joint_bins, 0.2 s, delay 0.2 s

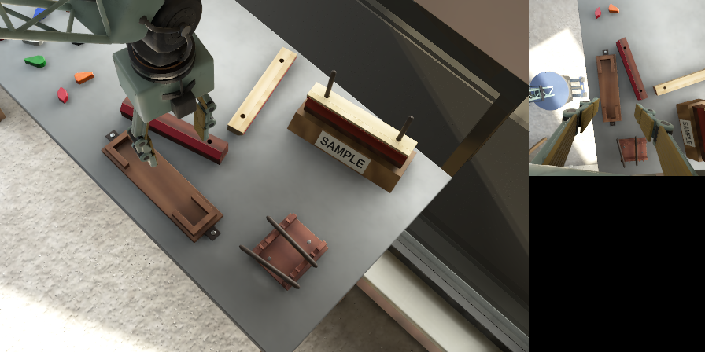R joints -1 41 93 0 46 -76, 855 6 183, -1 -1 -100, 97 -23 -1, 89. Torso joints 291. Camera 582 -393 1077, 34 25 -91, 69 -72 6

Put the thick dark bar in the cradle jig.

122 136 119 128 128 105 110 128
